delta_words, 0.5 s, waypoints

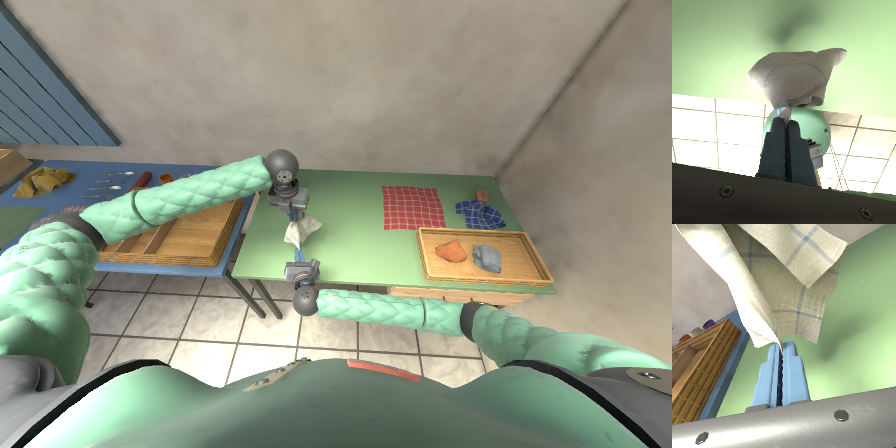R -139 723 426, -25 21 95, 92 35 17, 2. L -138 577 469, 0 100 0, 99 0 -16, 2. Base. Head 0 52. Camera 1667, 0 79 61, 100 0 0

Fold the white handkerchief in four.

R left 7 up 13 tipnear 7 cw 1 tipright 2 close 2 L left 4 up 3 away 21 ccw 19 close 2 B500500500 E501500
